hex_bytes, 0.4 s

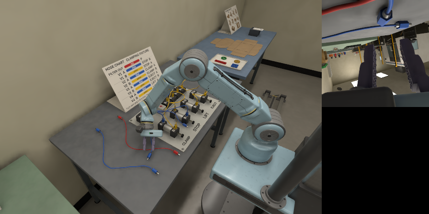R -79 694 521, -4 65 -76, 100 -1 -7, 29. Base. Camera 747, -1 64 76, 100 1 0

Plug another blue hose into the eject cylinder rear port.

8EE85190E9017968C0951800800800
